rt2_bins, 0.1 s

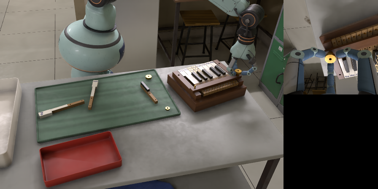R 561 -336 93, 0 0 -100, -93 36 0, 30, tips 0 -24 133, 20 11 133, -20 11 133. Base. Camera 192 -1398 818, -2 78 -63, 100 4 1

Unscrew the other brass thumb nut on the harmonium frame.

0 128 128 128 128 128 128 211 128 132 128 124 126 128 131 126 128 128 128 128
